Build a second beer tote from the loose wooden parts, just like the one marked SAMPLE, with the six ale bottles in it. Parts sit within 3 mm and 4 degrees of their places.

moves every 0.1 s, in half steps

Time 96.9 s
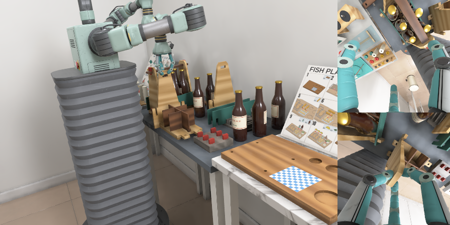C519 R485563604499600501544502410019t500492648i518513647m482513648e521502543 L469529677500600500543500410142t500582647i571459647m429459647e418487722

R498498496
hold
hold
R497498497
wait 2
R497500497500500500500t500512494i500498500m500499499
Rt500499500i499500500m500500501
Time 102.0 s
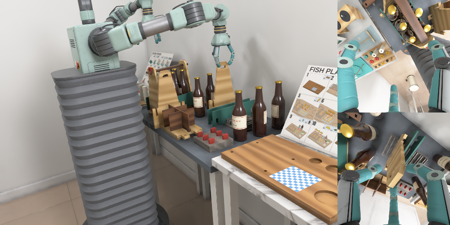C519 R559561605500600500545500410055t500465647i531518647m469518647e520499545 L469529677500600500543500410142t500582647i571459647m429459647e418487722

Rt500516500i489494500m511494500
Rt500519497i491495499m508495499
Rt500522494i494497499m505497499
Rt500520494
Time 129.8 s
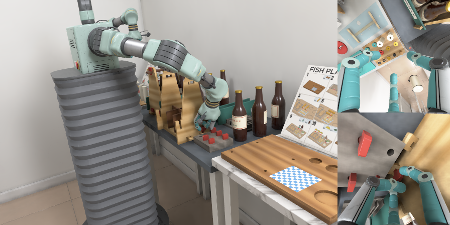C519 R525623544480589542462454580025t500517620i520511648m481510648e495530480 L442549698501600497543497410063t500539647i534480647m466480647e382505733

hold
hold
R496498499
hold
hold
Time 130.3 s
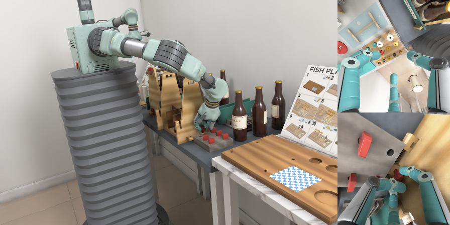C519 R525623544480589542462454580025t500517620i520511648m481510648e495530480 L442549698501600497543497410063t500539647i534480647m466480647e382505733

R497498497
hold
hold
hold
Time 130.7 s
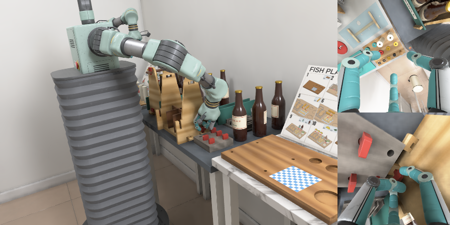C519 R525623544480589542462454580025t500517620i520511648m481511648e495530480 L442549698501600497543497410063t500539647i534480647m466480647e382505733

Rt500500501i502501500m498501500
hold
hold
Rt500500501i502501500m498501500
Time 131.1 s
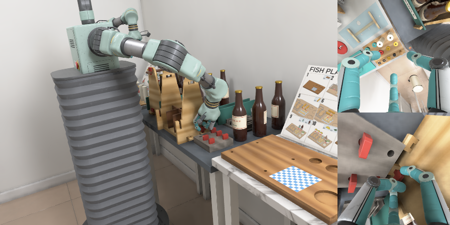C519 R525623544480589542462454580027t500517621i521512648m479511648e495530480 L442548698501600497543497410063t500539647i534480647m466480647e382505733

Rt500500502
Rt500500501i502501499m498501499
Rt500500499i502502499m498502499
Rt500499500
Rt500500499
Rt500500499i501501499m499501499
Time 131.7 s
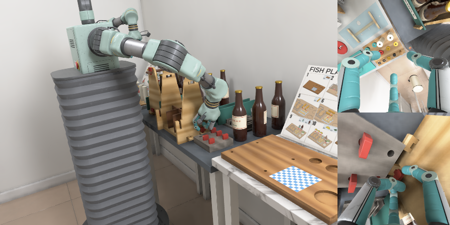C519 R525623544480589542462454580032t500517621i524514647m476514647e495530480 L442548698501600497543497410063t500539647i534480647m466480647e382505733

hold
hold
R501496490491500495500t500499500
R501496479483500492500
R488496472483500492500
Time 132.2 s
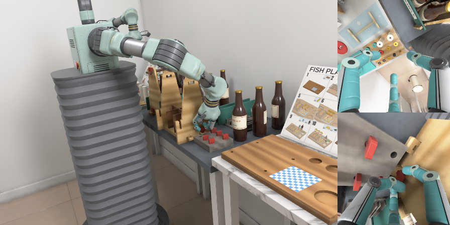C519 R526623542483591538461459582032t500516621i525515647m476514647e494529480 L442549698501600497543497410063t500539647i534480647m466480647e382505733

R473500474489500495500t500500499
R470504488
R477508500
R487514507t500501499
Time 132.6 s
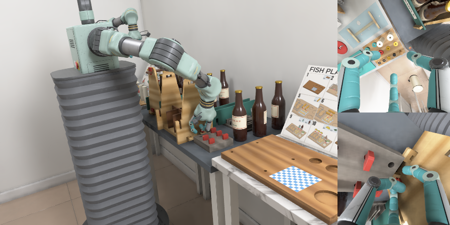C519 R521624539485593533460464584032t500516620i525515647m476514647e492528477 L442548697501600498543497410063t500539647i534480647m466480647e382505733

R494518506t500501499
R497514503
R497506500t500501499
Rm499500500
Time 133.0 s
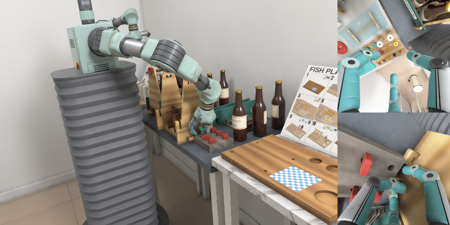C519 R521627540484593533460464584033t500517619i525515647m476514646e493529478 L443549698501600497543497410063t500539647i534480647m466480647e382505733

hold
Rt500500501
hold
Rt500500502
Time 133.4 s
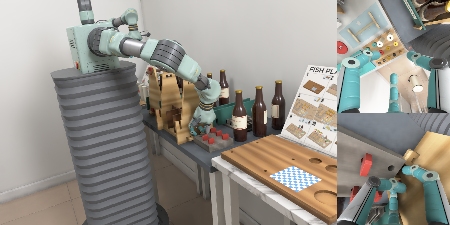C519 R521627540485593533460464584034t500518619i525515647m475514646e493529478 L442548697501600498543497410063t500539647i534480647m466480647e382505733

Rt500500502
R499494499t500499503
R500476494
R503454489t500499500
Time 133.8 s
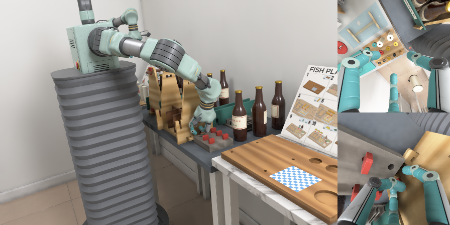C519 R521625539485593533460464584033t500517622i525515647m475514646e493529478 L442549698501600497543497410063t500539647i534480647m466480647e382505733

R504440487t500499500
R503440491
R501458496t500500499
R499478499t500501498
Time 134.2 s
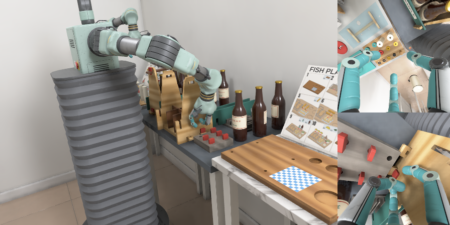C519 R522616538485593533460464584033t500516622i525515647m475514646e489525474 L442548697501600498543497410063t500539647i534480647m466480647e382505733

hold
Rt500499500
hold
R503498500t500499500
R528498502494500497500
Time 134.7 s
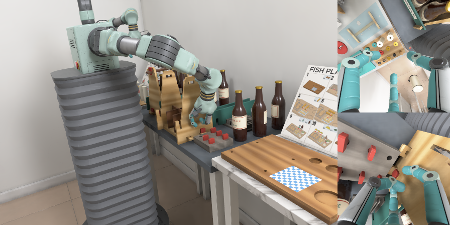C519 R522616538485593533460464584032t500516621i525515647m475514646e489525474 L442549698501600497543497410063t500539647i534480647m466480647e382505733

R557496507487500493500t500500499
R572496508484500493500
R567496508484500493500t500501499e543500544
R543496505t500501498e529498531
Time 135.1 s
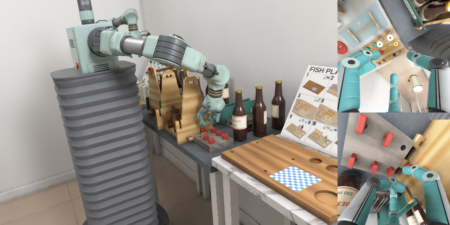C519 R534616539488596525459472587033t500516620i525515647m475514646e496525481 L443549698501600497543497410063t500539647i534480647m466480647e382505733

Re517494517
hold
Rt500501499
hold
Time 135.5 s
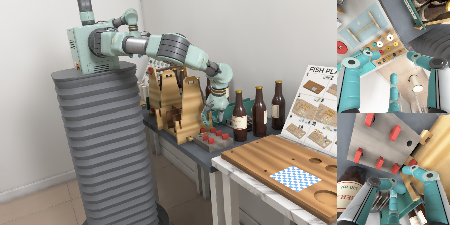C519 R536615539489597523458474587033t500517618i525515647m475514646e498525482 L442549698501600497543497410063t500539647i534480647m466480647e382506733

R497500500t500500501
R499514501
R499526501t500500502
R497530500500498500500t500500502
